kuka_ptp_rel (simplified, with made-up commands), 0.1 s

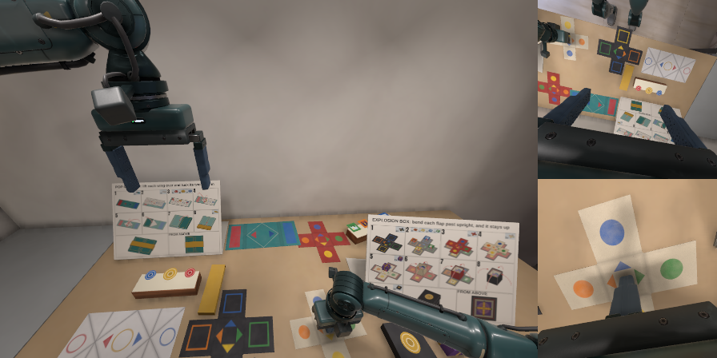R joints 29 47 -65 114 44 -83 56, 339 -192 813, 5 1 -100, 7 -100 -1, 0. L joints 133 37 -102 101 -54 98 -117, 390 147 1276, 0 0 -100, 0 100 0, 110. Torso joints 480. Base. Camera 119 -5 1433, 86 -6 -50, -6 -100 0

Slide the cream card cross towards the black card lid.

R: PTP_REL {A1 -1.10, A2 1.38, A3 -0.22, A4 1.49, A5 -0.27, A6 0.49, A7 0.14}
